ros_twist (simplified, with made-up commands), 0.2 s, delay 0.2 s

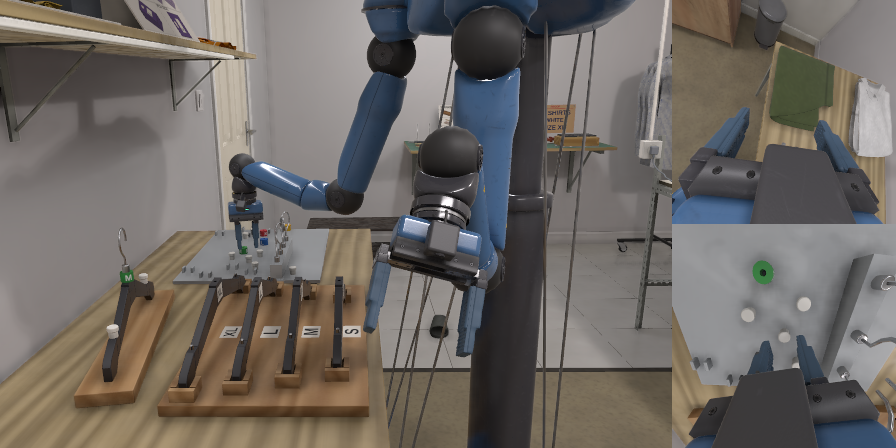R 408 -508 68, 0 0 -100, -100 4 0, 36. L 335 539 259, 40 50 -77, 91 -31 27, 94. Base. Camera 562 1052 528, -25 -93 -25, -96 26 -2

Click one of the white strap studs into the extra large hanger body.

right_twist: {linear: {x: -0.002, y: 0.000, z: -0.060}, angular: {x: 0.00, y: 0.00, z: 0.00}}
right_gripper: {position: 0.036}
left_twist: {linear: {x: 0.000, y: 0.000, z: 0.000}, angular: {x: 0.00, y: 0.00, z: 0.00}}
left_gripper: {position: 0.094}
cmd_vel: {linear: {x: 0.000, y: 0.000}, angular: {z: 0.00}}
